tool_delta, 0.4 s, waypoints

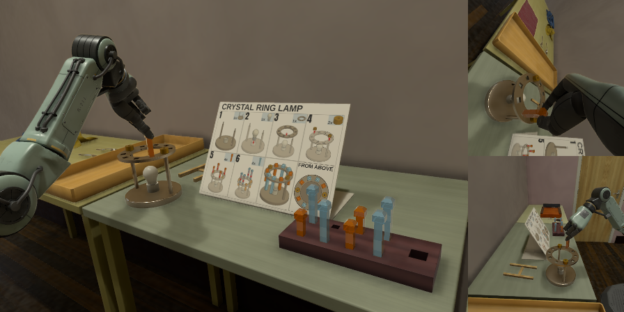R -252 185 889, 45 86 24, -44 -1 90, 6, tips 20 38 149, 21 72 151, 9 53 78, -13 51 70. Base. Camera 397, -3 29 96, 100 9 0

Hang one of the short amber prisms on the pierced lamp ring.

R503500503500500500494t500508498i501492498m500500498r500500499 B500500500
